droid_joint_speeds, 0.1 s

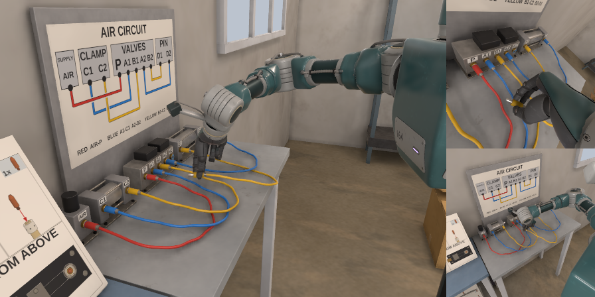R joints 79 46 -90 113 53 -107 146, 518 -183 68, 16 12 -98, 23 -97 -8, 9, tips 15 34 124, 24 57 126, 6 59 124, -10 42 56, -22 42 51. Torso joints 720. Base. Camera 356 611 454, 12 -92 -37, -99 -12 0

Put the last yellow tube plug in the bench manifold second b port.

[-0.07, 0.34, 0.18, -0.29, 0.15, 0.05, 0.06, 1.00, 0.000, 0.000, 0.000, 0.000, 0.000, 0.000, 0.000, 0.000, 0.000, 0.000, 0.000, 0.000, 0.000, 0.000, 0.000, 0.011, 0.000, 0.000, 0.00]
